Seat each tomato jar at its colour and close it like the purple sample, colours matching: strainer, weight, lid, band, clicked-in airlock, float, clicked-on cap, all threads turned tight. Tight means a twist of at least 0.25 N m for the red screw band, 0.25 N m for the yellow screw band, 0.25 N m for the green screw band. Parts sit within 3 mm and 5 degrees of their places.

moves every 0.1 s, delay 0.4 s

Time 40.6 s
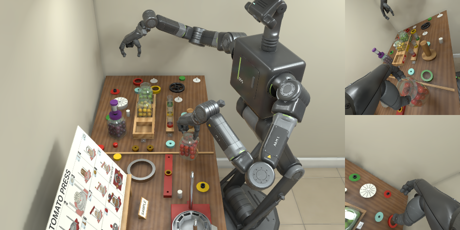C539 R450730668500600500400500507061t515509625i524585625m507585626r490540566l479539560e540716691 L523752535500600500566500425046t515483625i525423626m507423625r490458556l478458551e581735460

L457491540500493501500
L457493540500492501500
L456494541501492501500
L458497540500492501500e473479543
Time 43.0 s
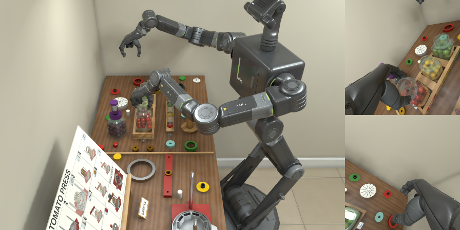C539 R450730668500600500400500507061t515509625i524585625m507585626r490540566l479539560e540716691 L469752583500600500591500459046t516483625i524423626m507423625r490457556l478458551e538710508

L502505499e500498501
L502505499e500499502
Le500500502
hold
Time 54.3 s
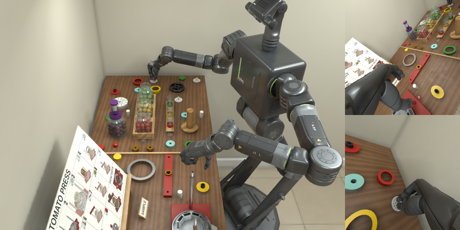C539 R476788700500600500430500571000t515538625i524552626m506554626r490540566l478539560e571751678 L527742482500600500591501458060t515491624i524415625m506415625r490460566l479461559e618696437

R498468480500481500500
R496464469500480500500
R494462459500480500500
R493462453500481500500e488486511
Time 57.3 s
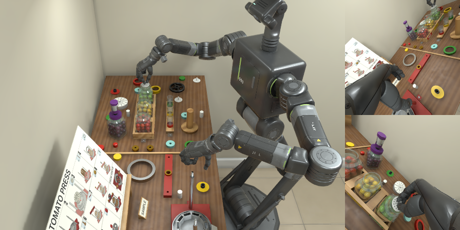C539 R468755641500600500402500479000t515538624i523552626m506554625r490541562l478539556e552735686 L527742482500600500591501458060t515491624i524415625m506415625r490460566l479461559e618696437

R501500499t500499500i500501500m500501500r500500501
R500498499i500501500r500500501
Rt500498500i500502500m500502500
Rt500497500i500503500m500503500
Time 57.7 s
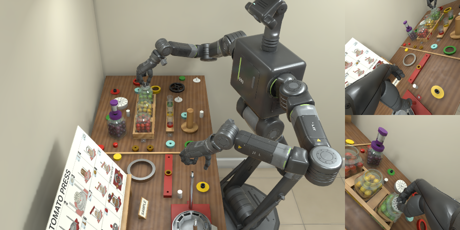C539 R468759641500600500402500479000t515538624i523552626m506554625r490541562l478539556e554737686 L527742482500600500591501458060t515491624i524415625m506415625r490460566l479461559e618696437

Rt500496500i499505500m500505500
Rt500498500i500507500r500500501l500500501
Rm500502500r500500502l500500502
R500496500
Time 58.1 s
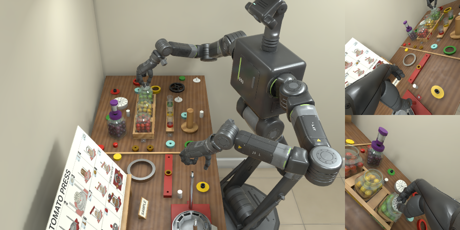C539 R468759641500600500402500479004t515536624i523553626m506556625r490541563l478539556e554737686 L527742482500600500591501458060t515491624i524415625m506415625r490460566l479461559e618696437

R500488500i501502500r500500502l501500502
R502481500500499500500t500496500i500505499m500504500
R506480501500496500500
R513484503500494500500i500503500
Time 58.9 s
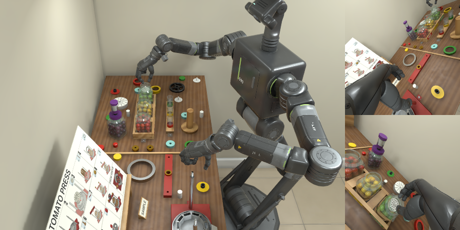C539 R469754641500600500403500477018t515531624i523563625m506563625r490541565l479539559e553735687 L527742482500600500591501458060t515491624i524415625m506415625r490460566l479461559e618696437

R548526512500493500500
R546529512501493500500
R543532511501493499500
R540534510500492499500
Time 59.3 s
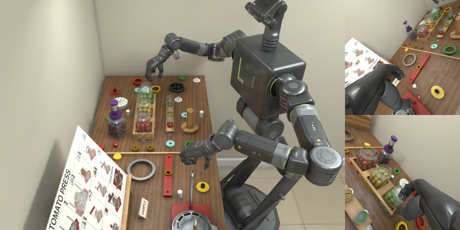C539 R484756645499600500406499465020t515529624i524564625m507564625r490541566l479539559e566738688 L527742482500600500591501458060t515491624i524415625m506415625r490460566l479461559e618696437

R536535509500492499500
R529534508500492500500
R519527505500493500500
R509519503500494500500
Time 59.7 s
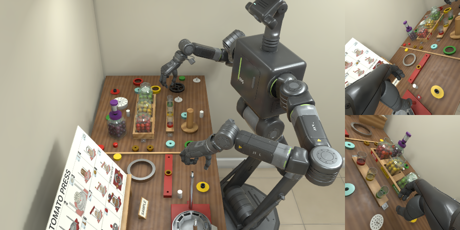C539 R502767649499600500410500456020t515529624i524564625m507564625r490541566l479539559e590744683 L527742482500600500591501458060t515491624i524415625m506415625r490460566l479461559e618696437

R503510501
R500504500
hold
hold
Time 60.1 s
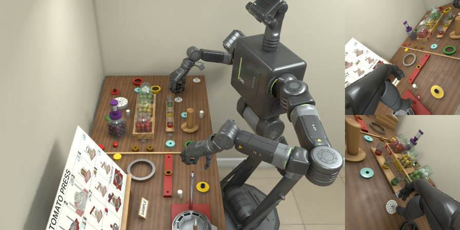C539 R512778652499600500415499448020t515529624i524564625m507564625r490541566l479539559e606743678 L527742482499600500591501458060t515491624i524415625m506415625r490460566l479461559e618696437

R500501500
R500502500
hold
R499501499
hold
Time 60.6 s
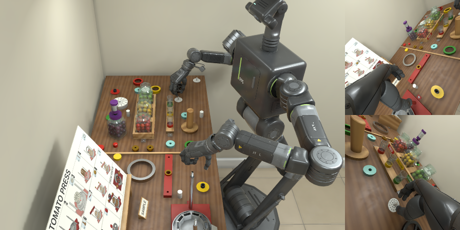C539 R513781652499600500416499446020t515529624i524564625m507564625r490541566l479539559e608743678 L527742482499600500591501458060t515491624i524415625m506415625r490460566l479461559e618696437

hold
hold
hold
hold
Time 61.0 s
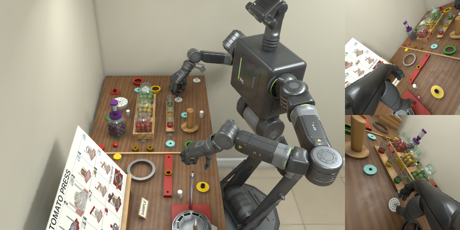C539 R513782652499600500416499446020t515529624i524564625m507564625r490541566l479539559e608743677 L527742482499600500591501458060t515491624i524415625m506415625r490460566l479461559e618696437

hold
R498500500
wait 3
R499505500
R499510500t500503500i500497500m500497500
R498514500t500506500i500495500m500495500
R498513500i500495500m500495500
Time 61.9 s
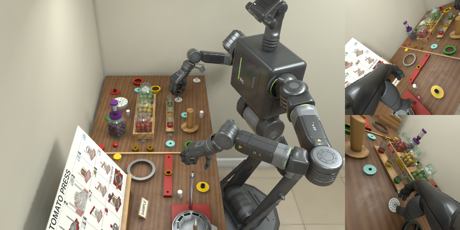C539 R513782652499600500416499446020t515529624i524564625m507564625r490541566l479539559e608743677 L527742482499600500591501458060t515491624i524415625m506415625r490460566l479461559e618696437

R499509500t500505500i500494500m500495500
R499504500t500504500i500494500m500495500
R499501500t500504500i500494500m500495500
R499501499t500504500i500494500m500495500
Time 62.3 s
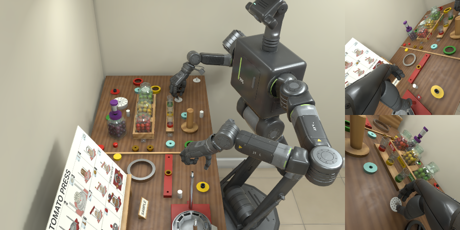C539 R513786653499600500416499446013t515533624i524561626m507560625r490541566l479539559e608744677 L527742482499600500591501458060t515491624i524415625m506415625r490460566l479461559e618696437

Rm500495500
Rt501503499i499498499m500499499
Rr500500498l500500498
Rr500500497
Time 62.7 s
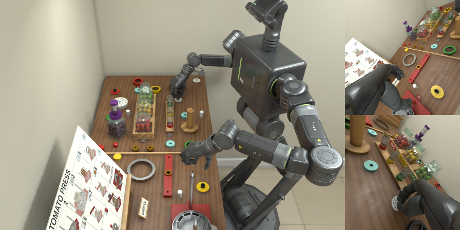C539 R513788653499600500416499446003t515537624i524555626m507555625r490541566l479539559e608744676 L527742482499600500591501458060t515491624i524415625m506415625r490460566l479461559e618696437

Rl500500498
R499494500
R499485500
R498473500
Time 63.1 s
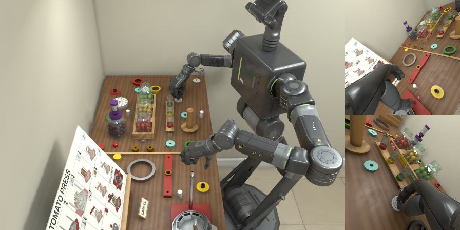C539 R513788652499600500416499446000t515538624i524553626m507554625r490541564l479539558e608744676 L527742482499600500591501458060t515491624i524415625m506415625r490460566l479461559e618696437

R498465499
R494462492500499499500t500502499r500500499l500501499
R488463482500498499500
R480465471500497500500
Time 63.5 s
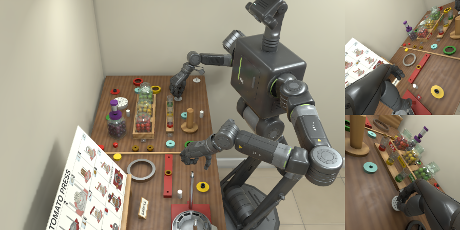C539 R513784652499600500416499446000t515539624i524554626m507554625r490541563l479539557e608744676 L527742482499600500591501458060t515491624i524415625m506415625r490460566l479461559e618696437

R475469463500497500500
R472471458500497500500
R471474456
R470475454499498500500
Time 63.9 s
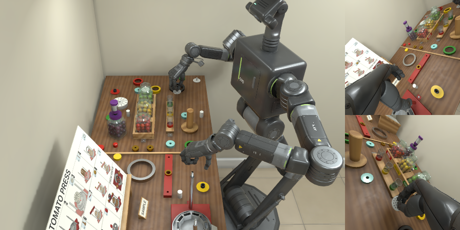C539 R510770648500600500417500444000t515538624i524554626m507554625r490541562l478540556e602741682 L527742482499600500591501458060t515491624i524415625m506415625r490460566l479461559e618696437

R470478454499498500500e430488503
R470480454499498500500e431485498
R471482455500498500500e434486490
R471484455e437492481
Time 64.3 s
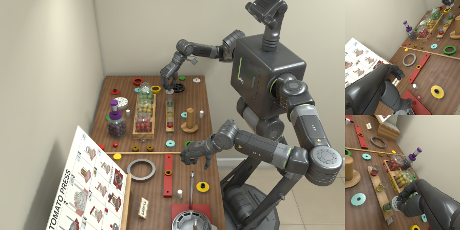C539 R501760634500600500419500442000t515538624i524554626m507554625r490541562l478540556e580740688 L527742482500600500591501458060t515491624i524415625m506415625r490460566l479461559e618696437

R470486453499498500500e441502468
R469489451499498500500e446511458
R469490449499497501500
R470494452
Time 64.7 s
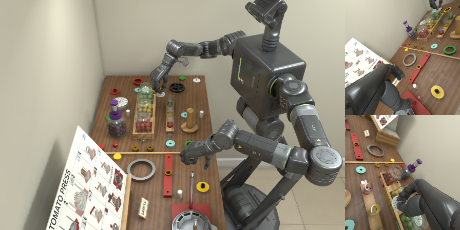C539 R489753617500600501420501439000t515538624i524554626m507554625r490541562l478540556e553734688 L527742482500600500591501458060t515491624i524415625m506415625r490460566l479461559e618696437

R474500458499497501500
R480506467
R488511480500497501500
R494511491
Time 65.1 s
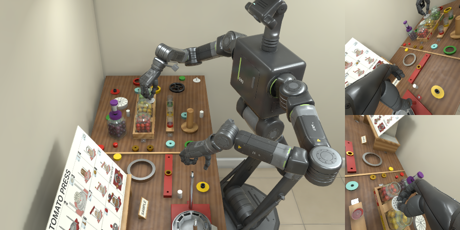C539 R476748596500600501422501437000t515538624i524554626m507554625r490541562l478540556e531736673 L527743482500600500591500458060t515491624i524415625m506415625r490460566l479461559e618696437

R499507498
R501503501499500500500
R501500501
hold
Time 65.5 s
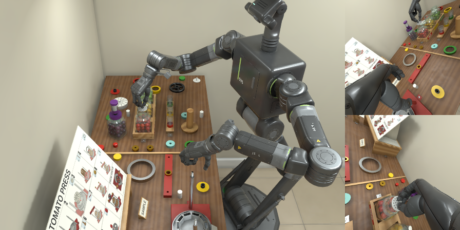C539 R469751584500600501424501434000t515538624i524554626m507554625r490541562l478540556e522739659 L527743482500600500591501458060t515491624i524415625m506415625r490460566l479461559e618696437

hold
hold
hold
R501499501
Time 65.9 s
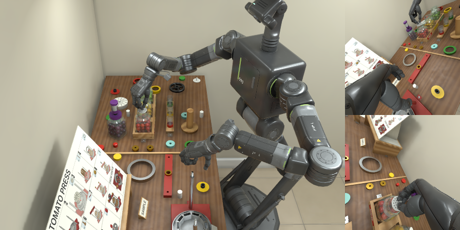C539 R469753584500600500425500434000t515538624i524554626m507554625r490541562l478540556e523740659 L527743482500600500591501458060t515491624i524415625m506415625r490460566l479461559e618696437

R502499502
hold
hold
R501499501
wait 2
R500501501
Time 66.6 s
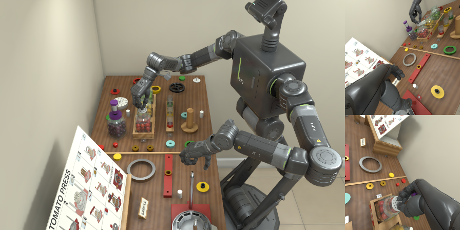C539 R469752584500600500425500434000t515538624i524554626m507554625r490541562l478540556e523740659 L527743482500600500591501458060t515491624i524415625m506415625r490460566l479461559e618696437

R500503501
R501506501
R501508501
R501510501
R500512501
R500511500
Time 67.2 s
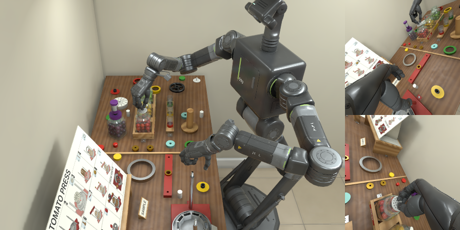C539 R469753584500600500425500434000t515538624i524554626m507554625r490541562l478540556e524740659 L527743482500600500591501458060t515491624i524415625m506415625r490460566l479461559e618696437

R500508500t500501500
R501504500i500499500
Rt500499500i500501500m500501500
R501498500t500499500i500502500m500502500
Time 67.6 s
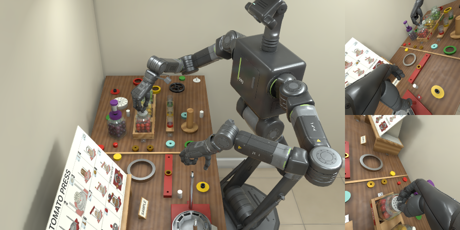C539 R469758584500600500425500434000t515538624i524554626m507554625r490541562l478540556e525742660 L527743482500600500591501458060t515491624i524415625m506415625r490460566l479461559e618696437

Rt500498500i500502500m500503500
Rt500497500i500503500m500503500
Rt500497500i500504500m500504500
Ri500505500r500500502l500500502
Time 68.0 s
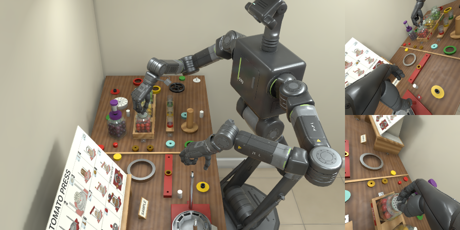C539 R469760584500600500425500434002t515538624i524554626m507554625r490541562l478540556e526742660 L527743482500600500591501458060t515491624i524415625m506415625r490460566l479461559e618696437

hold
R500495501m500501500r500500502
R500486501i500500499r500500502l500500501
R501478504500504500500t501495500i500503499m500505500
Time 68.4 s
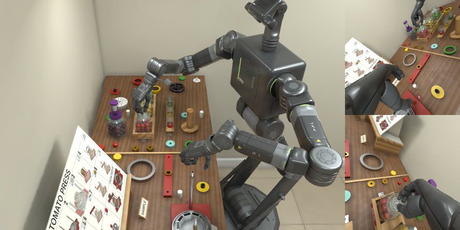C539 R469759584500600500425500434009t514535624i524558626m507559625r490541562l478540556e526742660 L527743482500600500591501458060t515491624i524415625m506415625r490460566l479461559e618696437

R502476508500510500500r500500502
R504479518500516500500l501499501
R506482530500519500500
R508487543500519500500
